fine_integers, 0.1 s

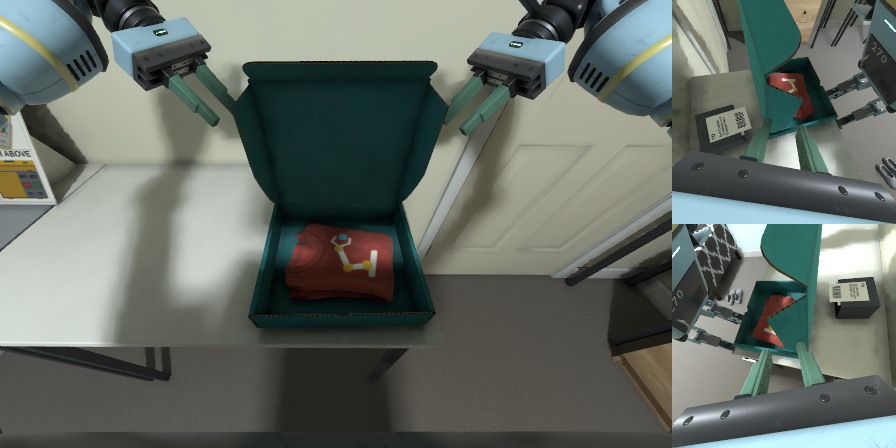R 599 -199 261, -29 63 -72, 93 38 -4, 35. L 604 184 274, -28 -64 -71, -90 43 -3, 35. Base. Head 0 49. Camera 231 0 424, 66 0 -75, 0 -100 0
59894,-19902,26098,-13744,-20119,-5119,3498,60365,18366,27412,12852,-20782,5661,3477,0,0,0,-5,8500

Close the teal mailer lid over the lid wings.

60321,-19602,26388,-13171,-20351,-5155,3498,60586,18062,27007,12761,-20686,5491,3476,-5,23,0,-10,8500
